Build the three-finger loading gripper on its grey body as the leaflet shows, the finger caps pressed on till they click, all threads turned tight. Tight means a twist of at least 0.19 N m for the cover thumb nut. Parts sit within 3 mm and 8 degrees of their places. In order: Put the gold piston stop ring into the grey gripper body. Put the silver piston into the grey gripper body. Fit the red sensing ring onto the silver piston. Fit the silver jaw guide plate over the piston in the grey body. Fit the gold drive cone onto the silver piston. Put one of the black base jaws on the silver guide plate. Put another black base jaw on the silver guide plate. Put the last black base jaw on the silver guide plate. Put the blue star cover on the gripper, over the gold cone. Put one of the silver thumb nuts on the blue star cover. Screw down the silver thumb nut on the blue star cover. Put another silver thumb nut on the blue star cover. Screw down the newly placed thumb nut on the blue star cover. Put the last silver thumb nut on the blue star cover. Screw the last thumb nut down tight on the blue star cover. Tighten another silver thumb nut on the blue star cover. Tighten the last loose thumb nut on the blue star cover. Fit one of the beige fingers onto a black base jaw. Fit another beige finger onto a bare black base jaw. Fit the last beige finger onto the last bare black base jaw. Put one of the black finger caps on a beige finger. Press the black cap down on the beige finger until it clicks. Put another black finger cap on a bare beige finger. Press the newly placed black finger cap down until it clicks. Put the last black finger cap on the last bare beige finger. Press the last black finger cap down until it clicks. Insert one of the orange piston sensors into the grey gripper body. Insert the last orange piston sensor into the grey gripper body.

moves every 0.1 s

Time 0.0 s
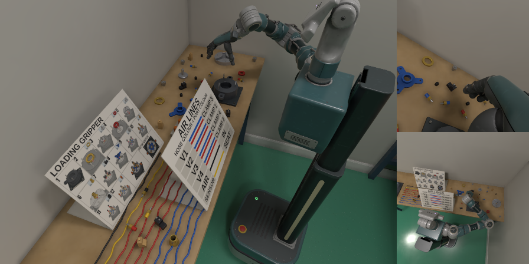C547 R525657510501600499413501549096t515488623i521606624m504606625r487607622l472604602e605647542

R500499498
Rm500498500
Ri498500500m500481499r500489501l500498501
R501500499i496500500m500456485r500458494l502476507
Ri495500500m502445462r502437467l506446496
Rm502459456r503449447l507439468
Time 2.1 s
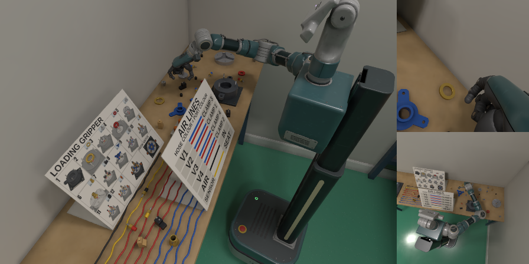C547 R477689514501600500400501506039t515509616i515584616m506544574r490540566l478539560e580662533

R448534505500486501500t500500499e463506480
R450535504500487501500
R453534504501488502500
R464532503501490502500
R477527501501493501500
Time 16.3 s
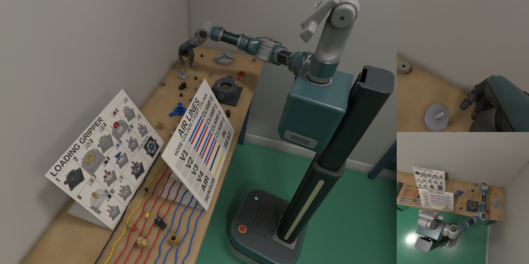C547 R483699572500600499414501551020t515522624i515572625m506544574r490540566l479539559e582661534

R493508505502507500500t500502500i500497500m500500501r500500501
Rt501510498i501490498m500500497r500500497l500500498
R501500499501501500500t500501500i500498500m500500499r500500499l500500499
Rt500498501i500502501
Rt499495501i499505501m500500502l500500501
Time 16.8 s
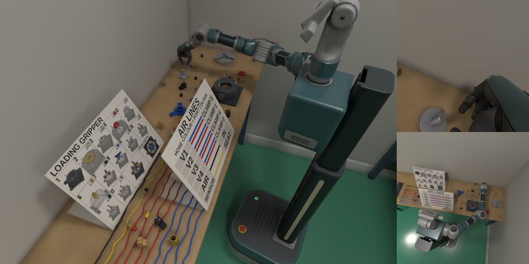C547 R481701574500600500418500557015t515526624i516568625m506543573r490540565l479539559e580662533

R499501497r500500501
R494508492
R490516488
R492520490
R497519496t500503500i500497500
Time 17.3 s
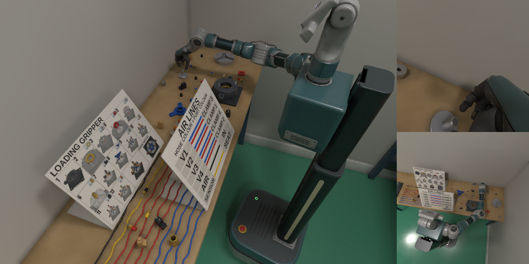C547 R478706571500600500418500557018t515523624i515570625m506543574r490540566l479539560e577664531

R500514499t500505500i500495500e498503498
R501509499i500495500
R501503499500500501500t500504500i500495500
Rt500504500i500495500
R501499498i500495500
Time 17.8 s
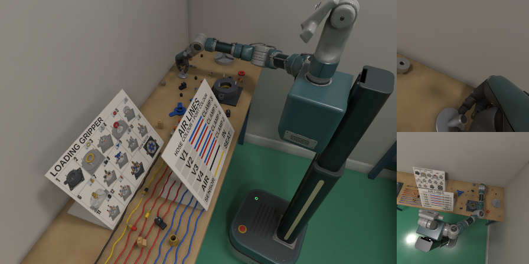C547 R478712571500600500418500557010t515529624i515564626m506543574r490540566l479539560e577666531

Rt500503500i501494500
Rt500503500i501494500
Rt500504500i500499499
Rt500503499i500495498
Rt501509497i502489496m500500497r500500498l500501498
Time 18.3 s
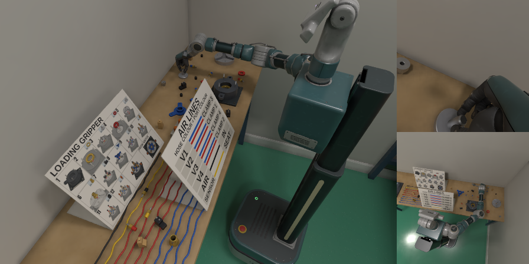C547 R478712571500600500418500557004t515532625i516560625m506544575r490540566l479539560e577666531

Rt501515495i503483494r500500497l501500497
Rt501516495i503483494m500500497l501501497
Rm500500497r500500497l501501497
Rt502516494m500500497r500500497
Rm500500497l500500498
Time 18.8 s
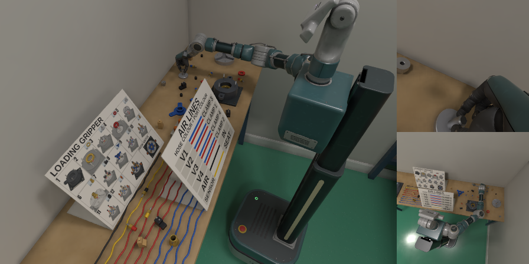C547 R478712571500600500418500557003t515532624i516558625m506544570r490540562l479540555e577666531

R500498498m500500497r500500497l500500498
R500492498
R501483498m500500497r500501497l500501498
R505468496
R512456491t502516495m500500497l500501498
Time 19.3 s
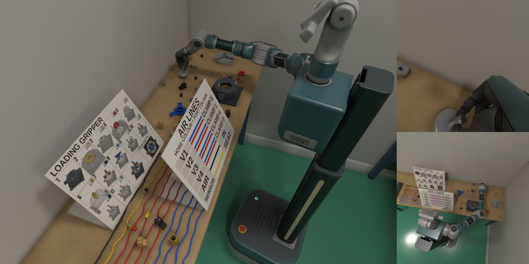C547 R478706570500600500418500557003t515533624i516558625m507544566r490541558l479541552e578664532

R525451482500501500500r500501499
R537453473500502500500e536488516
R547463466499503499500m500501498r499501499e544489515
R552473461499502499500
R554485458499502499500
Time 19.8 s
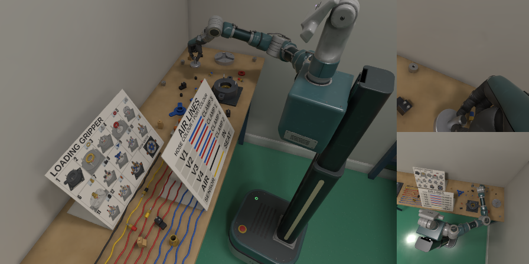C547 R496685558499600500420499560003t515533624i516558625m507545563r490542557l478541551e599658540

R556494458499503499500r500501499
R557499458499503499500
R556501458499502499500
R550509461499502499500
R542518467
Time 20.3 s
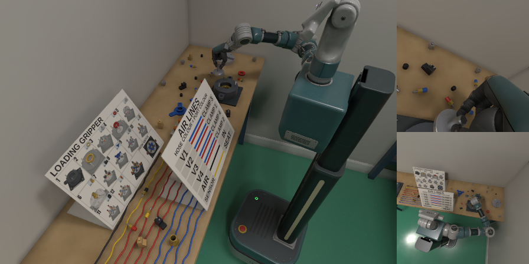C547 R528684535499600500423499564003t515533624i516558625m507545562r490543556l478541551e627653540

R527525479499501499500
R512527490
R503518496
R501506498
hold
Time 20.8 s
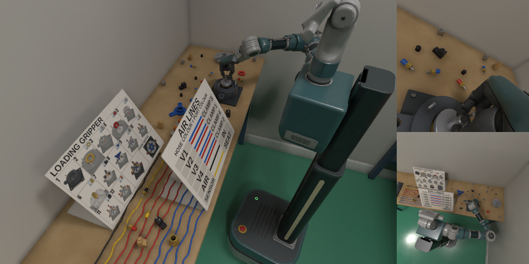C547 R535694530500600499424500565003t515533624i516558625m507545562r490543556l478541551e634652538

hold
R501499499
R501501499501500501500
R501502499502500501500
R502503499502500501500
R502503499502500501500
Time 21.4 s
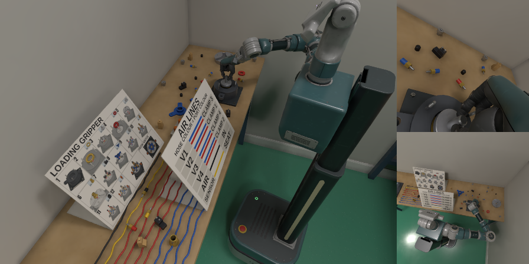C547 R536695530499600501424498564003t515533624i516558625m507545562r490543556l478541551e635652538

R501504498501500501500
R500504498
R500504499
R500505499
R500505498
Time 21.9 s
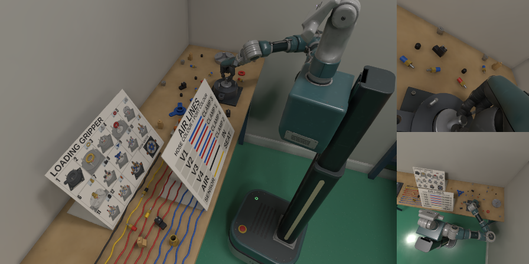C547 R536698530498600502424497564003t515533624i516558625m507545562r490543556l478541551e636652538

R500504498
R500504499
R501505499
R501505499
R500504499
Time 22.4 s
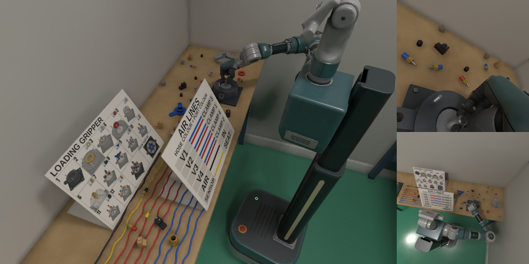C547 R536701530498600502424497564003t515533624i516558625m507545562r490543556l478541551e636653538

R500504498
R500503498
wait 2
Rt501508498i501492498
Rt500499500i500499500
Ri500501500
Rt500499500i500501500
Rt500498500i500502500
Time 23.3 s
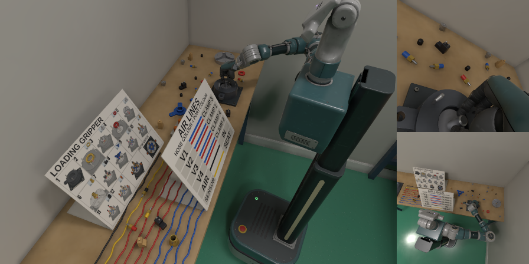C547 R536703530498600502424497564006t515531624i516560626m507545562r490543556l478541551e636653538

Rt500497500i499503500
Rt500493500i499509499m500499504r500500503l500500502
Rt500495500i499507499r500499504l500499503
Rt500498500i500505500m500499508r500498507l501498506
Rm500500504
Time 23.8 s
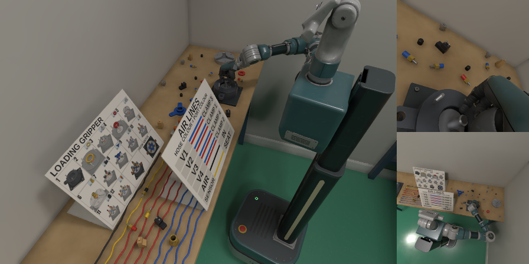C547 R536703530498600502424497564016t515525624i515568625m507544568r490541562l479540556e636653538

Rr500500504l500500503
Rm500500502r500500502l500500502
Rr500500502l500500502
R501498499
R501492499m499500502r500500501
R500484498
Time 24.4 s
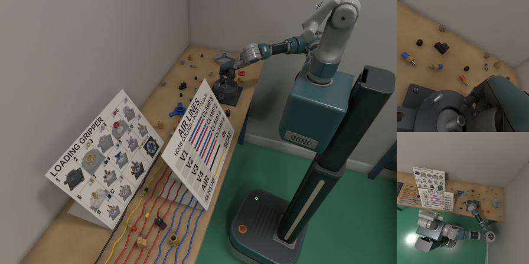C547 R536701530498600502424497564015t515525624i515568626m507543571r490541565l478540559e636653538

R501475500500499500500m500500502
R503467503500498500500m500500502
R506468510500494500500r500499501
R512477521500489499500
R518488531500484499500
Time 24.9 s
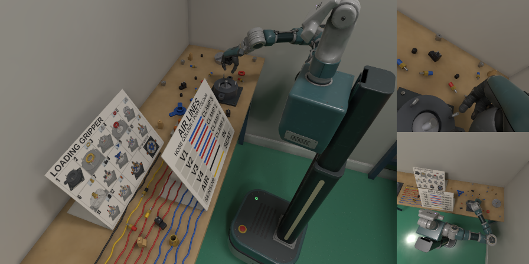C547 R540687537498600502416498555015t515525624i516568626m506543574r490540566l478540559e642644537

R522495539499480499500
R523500543499478499500
R523506544500478500500
R521514541500479500500
R519523535501482500500
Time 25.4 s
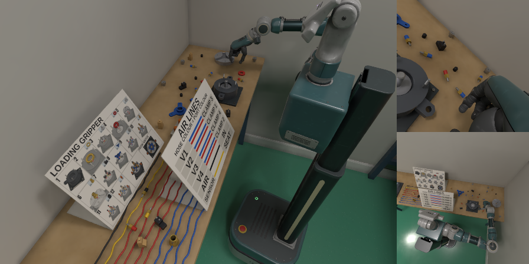C547 R551690558499600500402499522015t515525624i516568626m506543574r490540566l478540559e653632531

R513527525501487500500
R508527513500492500500
R504519504
R502508500501499500500
hold
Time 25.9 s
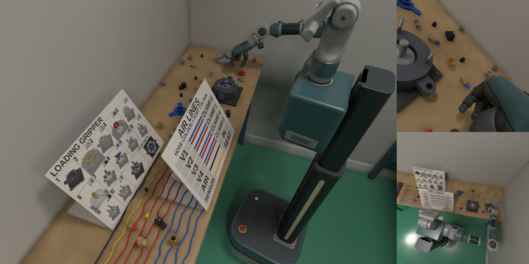C547 R555701566499600500400499508015t515525624i516568626m506543574r490540566l478540559e652634532

hold
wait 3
R499499498
hold
R499499499
hold
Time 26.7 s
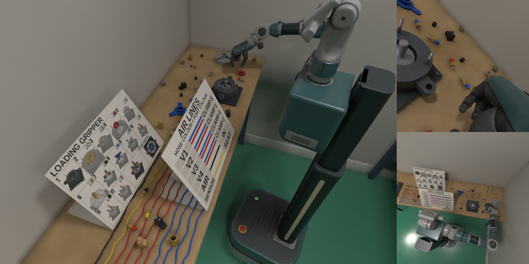C547 R554701566499600500400499509015t515525624i516568626m506543574r490540566l478540559e652634532

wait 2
Rt500496501i499506501
Rt500485503i499518502
Rt500472501i499529500
Rt500469498i500528497
Rt500477496i501519496
